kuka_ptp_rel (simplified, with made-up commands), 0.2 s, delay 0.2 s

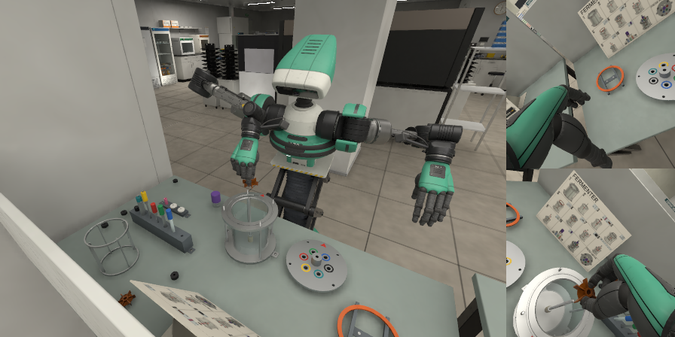R joints -38 143 66 118 86 -64 73, 476 -39 293, 1 0 -100, 98 18 1, 5, tips 15 33 124, 16 59 125, 6 46 62, -10 43 56, -22 42 51. L joints 116 122 -84 132 91 -75 10, 340 440 263, 0 0 -100, -100 0 0, 96, tips 15 12 123, 21 -106 124, 4 -106 125, -13 -107 122, -28 -104 102. Torso joints 215. Base. Camera 1018 256 703, -76 -40 -51, -46 89 -1

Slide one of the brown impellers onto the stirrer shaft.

R: PTP_REL {A1 -0.42, A2 0.11, A3 -1.00, A4 0.77, A5 -1.63, A6 0.55, A7 1.07}
R: GRIP(0.0)
L: PTP_REL {A1 -0.02, A2 -0.09, A3 0.00, A4 0.01, A5 -0.05, A6 -0.01, A7 0.10}
